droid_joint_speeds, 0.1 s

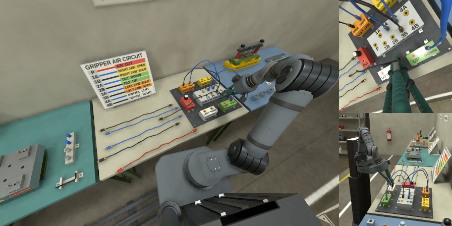R joints 91 -52 25 101 20 57 -96, 459 -319 143, 41 22 -89, 35 -93 -7, 12. Torso joints 736. Base. Head -13 55. Camera 10 153 710, 56 -13 -82, -22 -98 0

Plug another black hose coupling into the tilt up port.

[0.55, 0.00, 0.72, -0.65, 0.42, 0.63, -0.44, 1.00, -0.008, 0.000, 0.000, 0.00, 0.00, 0.00]
